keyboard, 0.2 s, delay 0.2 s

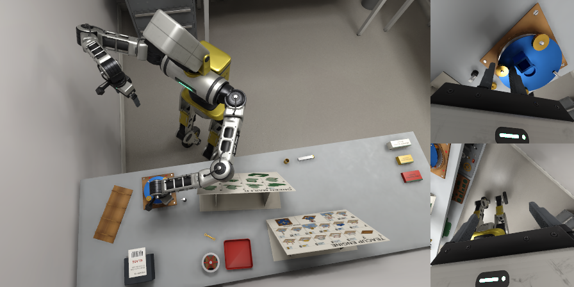R -382 999 612, 0 100 0, -80 0 60, 110. L -228 1265 209, 0 100 0, -69 0 73, 31. Base. Camera 1329, 1 93 36, 100 -2 0

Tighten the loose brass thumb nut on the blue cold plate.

L> q24
